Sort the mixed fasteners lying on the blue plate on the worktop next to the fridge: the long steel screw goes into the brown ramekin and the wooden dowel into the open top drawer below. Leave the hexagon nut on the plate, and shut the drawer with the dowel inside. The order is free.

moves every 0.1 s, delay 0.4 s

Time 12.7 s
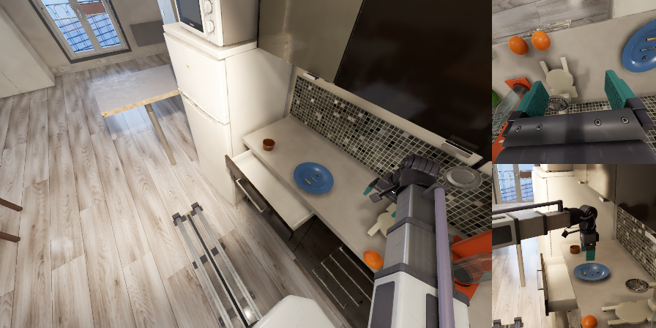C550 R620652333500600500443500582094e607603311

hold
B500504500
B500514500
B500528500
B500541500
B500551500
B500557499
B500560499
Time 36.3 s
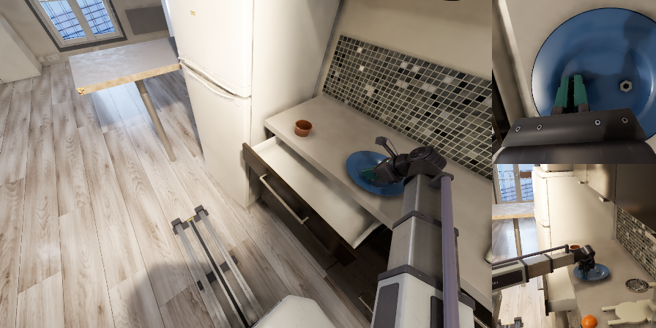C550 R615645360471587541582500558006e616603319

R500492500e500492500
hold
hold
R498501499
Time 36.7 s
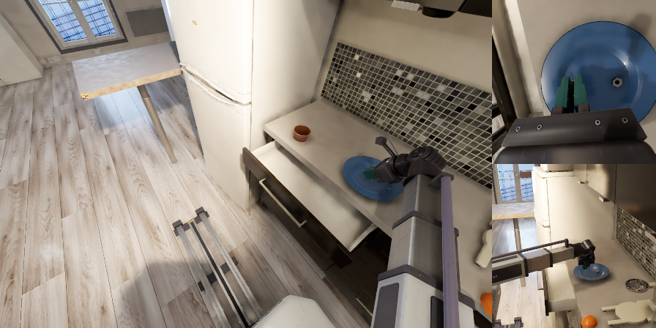C550 R615645360471587541582500558006e616604319

R488500496
R476500493
R462500488
R452500485
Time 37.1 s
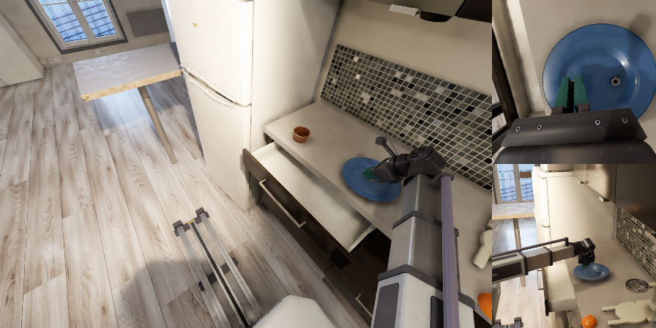C550 R615645360471587541582500558006e616603319

R448500484
R448500484
R453500485
R461500488
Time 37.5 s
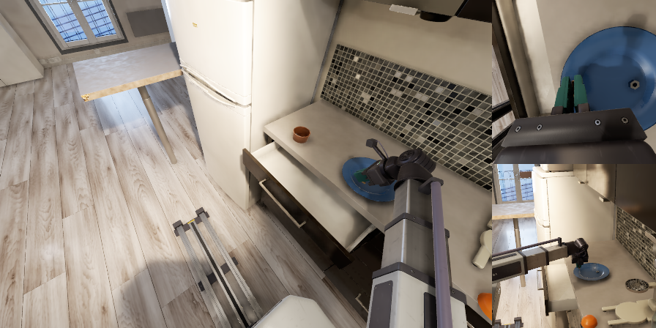C550 R604645356472587541582500557006e607603315

R470500491
R479500494
R489500497
R496500499
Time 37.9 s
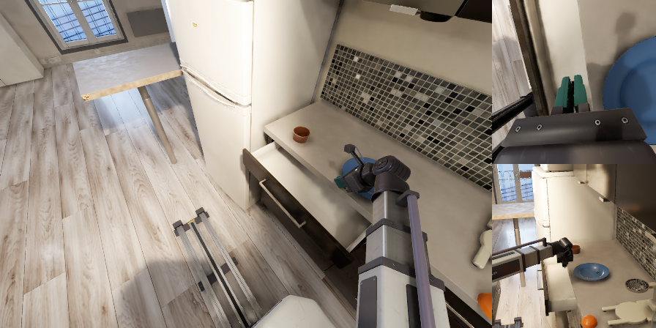C550 R584645350472587541582500557006e589603308

hold
R500500500
hold
R501502500
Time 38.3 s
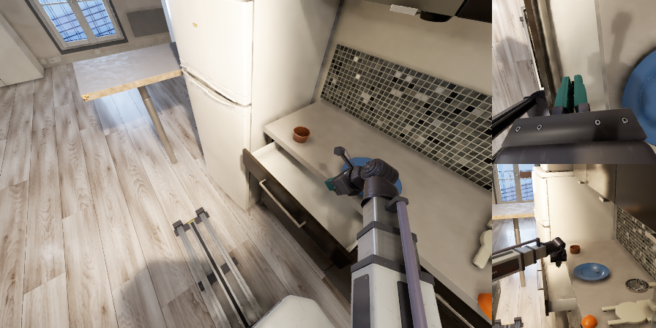C550 R576645348471587541582500557006e581603304

R500506500e500506500
R500511500e500511500
R500517500e500517500
R500523500e500521501
R500529500e499524502
R500530500e499524502
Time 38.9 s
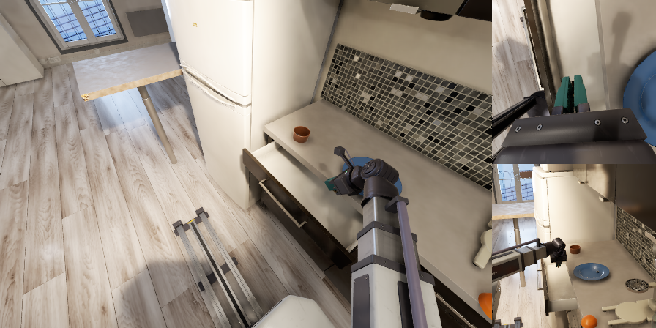C550 R576645348471587541582500558006e581603304

R500529500e499523501
R500528500e500523500
R500528500e500523500
R500528500e500523500
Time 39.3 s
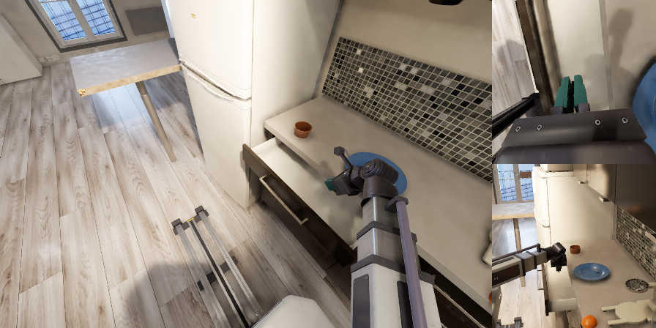C550 R576645348472587540582500558006e581603305

R500529500e500523500
R500528500e500523500
R500528500e500523500
R500528500e500523500
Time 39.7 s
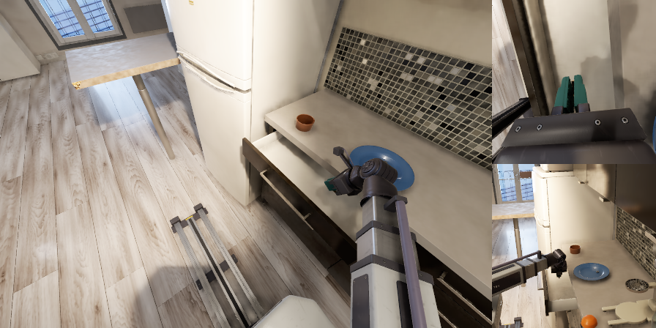C550 R576645348472587540582500558006e581603305

R500529500e500523500
R500528500e500523500
R500528500e500523500
R500525500e500523499
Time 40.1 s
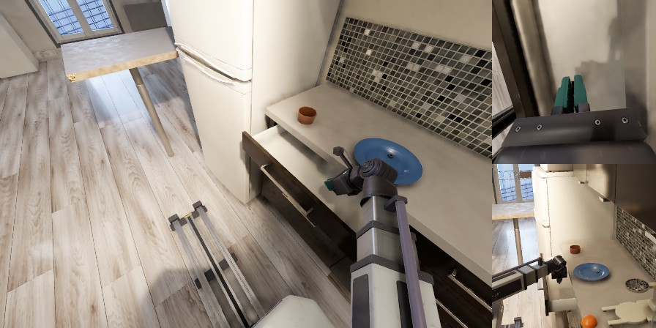C550 R576645348472587540582500558006e581603305

R500520500e501522498
R500513500e501515498
R500506500e500506499
hold
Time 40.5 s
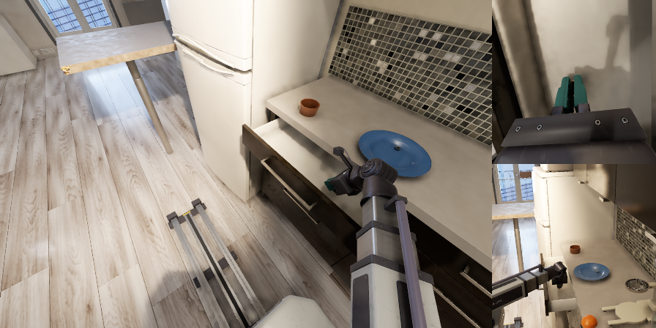C550 R576645348472587540582500558006e581603305

hold
R500499500500500500521
hold
hold
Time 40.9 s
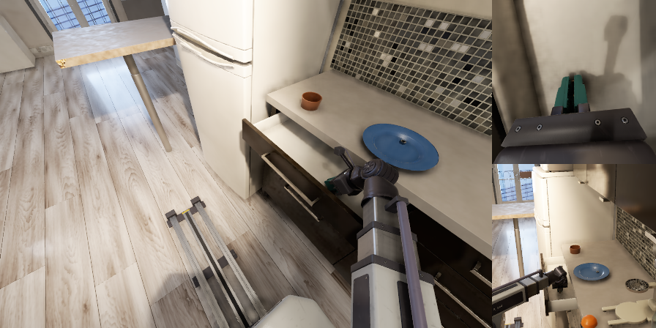C550 R576645348471587541582500558006e581603304

hold
hold
hold
hold
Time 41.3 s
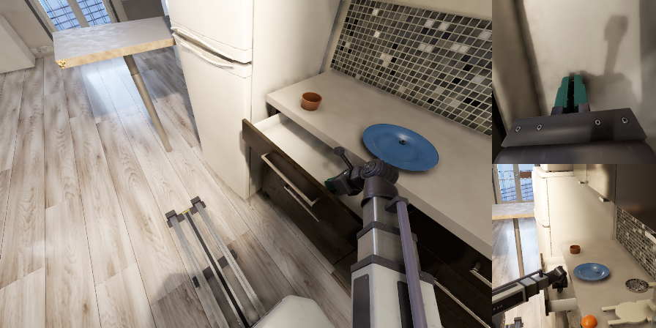C550 R576645348471587541582500558006e581603304

hold
hold
R500496500e500496500
R500489500e500489500
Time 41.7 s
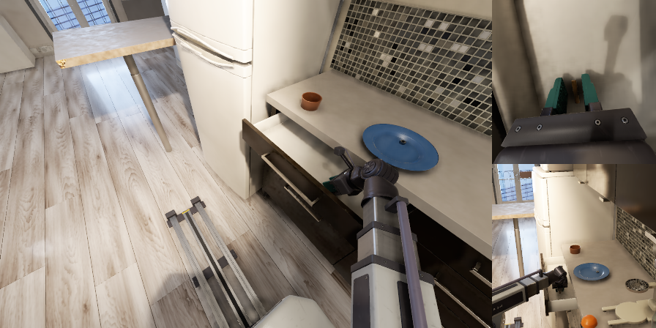C550 R576645348471587541582500558027e581603304

R500480500e500482499
R500474500e501477498
R500469500e502476497
R500470500e501477497
R500471500e501477499
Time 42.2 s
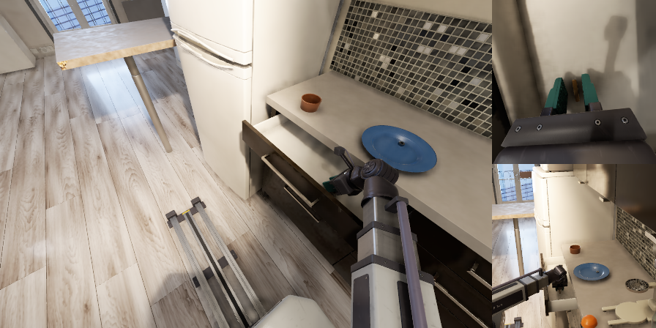C550 R576645348471587541582500558027e581604304

R500472500e500477499
R500473500e500477500
R500472500e500477499
R500472500e500477499
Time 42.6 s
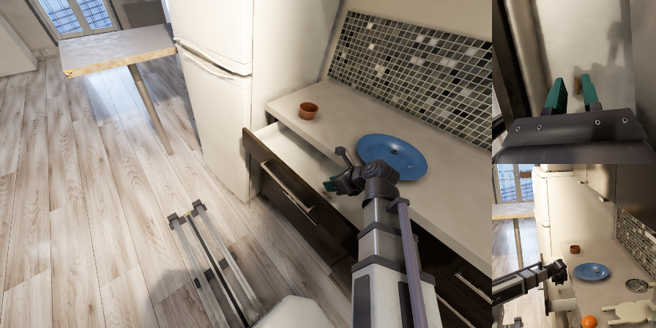C550 R576645348470586542582500558027e581604304

R500475500e500477500
R500481500e499480502
hold
hold
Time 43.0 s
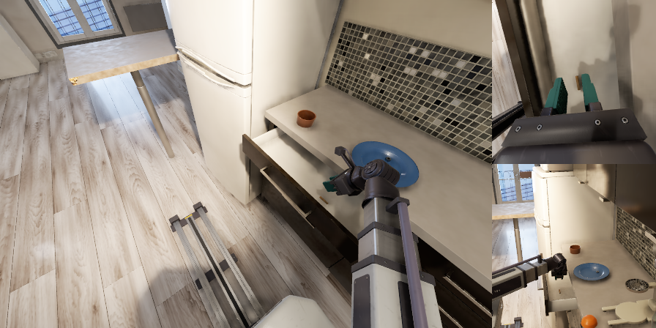C550 R576645348470586542582500558027e581604304

hold
hold
hold
R493502496500501496500
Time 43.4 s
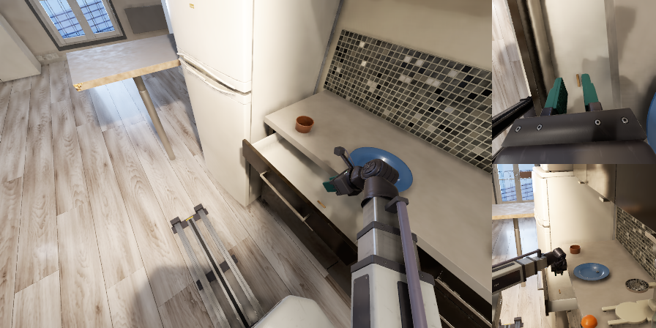C550 R576645348471587541582500558027e581603304

R484504492499502491500
R474506488498503487500
R469506486498503483500
R466505484498503481500
R465502484498504481500
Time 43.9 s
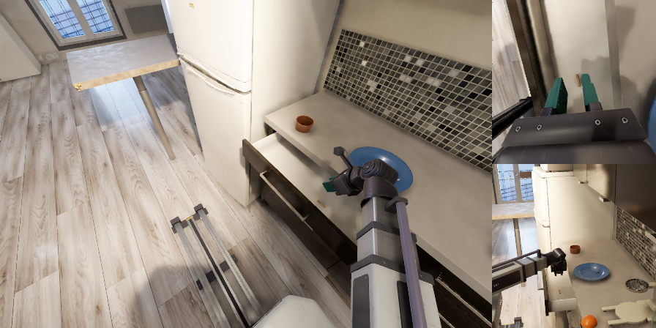C550 R575645347473587541582498557027e579603304

R466500484498504482500
R465498484498504482500
R465496484497504481500
R466495485497504482500
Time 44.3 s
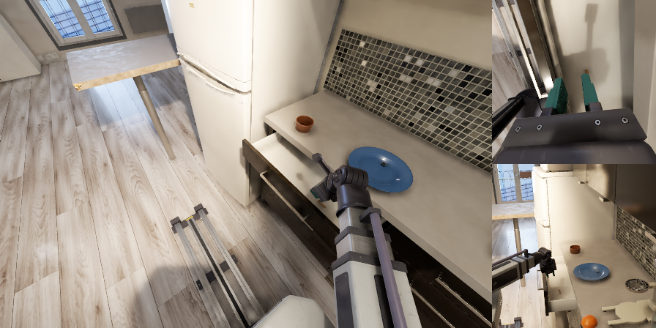C550 R563648342495592539582481554027e561603298

R470493486498503484500
R474493488498503486500
R481494491498502490500
R486496494499501493500
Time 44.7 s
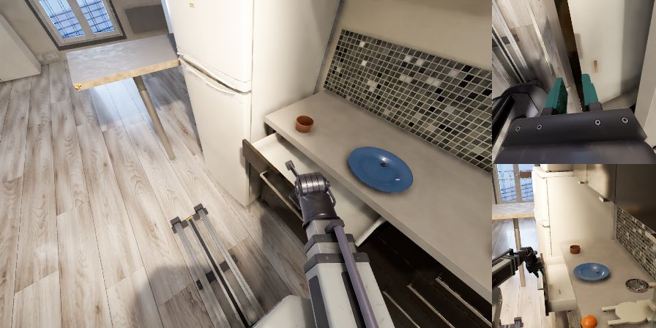C550 R549647335522591536578461550027e539603292

R493498497499501496500
R497499499
hold
hold
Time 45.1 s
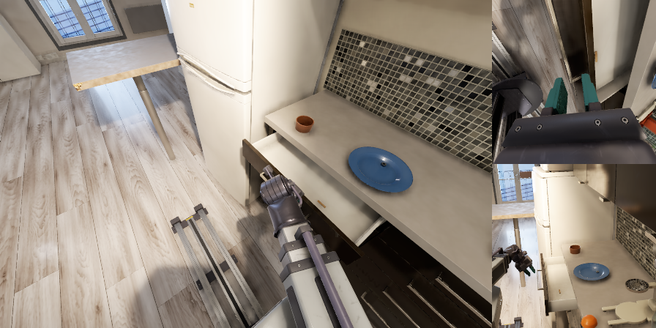C550 R538644330542585532570447548027e524603290

R500501500
R500504500e501504500
R501511500e501511499
R500520500e501518500
R500527500e502523500
